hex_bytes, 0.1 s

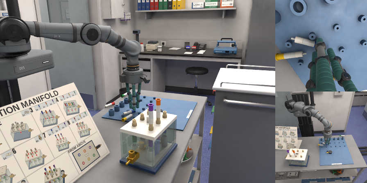R -30 466 1162, 0 100 0, -3 0 100, 26. Base. Camera 509, -1 31 95, 100 3 0

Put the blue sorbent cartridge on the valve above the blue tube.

801807832800800800CC3800800800
